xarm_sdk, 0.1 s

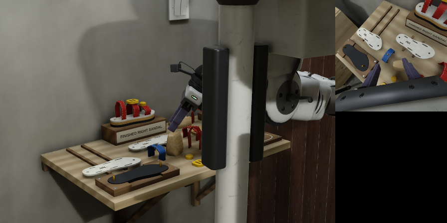R 707 -54 942, 29 49 -82, 86 -51 0, 60. Base. Camera -418 518 1328, 86 -43 -27, -45 -89 -3
arm.set_servo_cartesian([707.4, -53.6, 941.9, -179.8, -34.6, 59.2])
arm.set_gripper_position(467)
base.move(0.0, 0.0, 0.0)

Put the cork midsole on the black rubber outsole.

arm.set_servo_cartesian([730.0, -96.1, 942.6, -179.7, -32.8, 49.2])
base.move(-0.1, -0.3, 0.0)
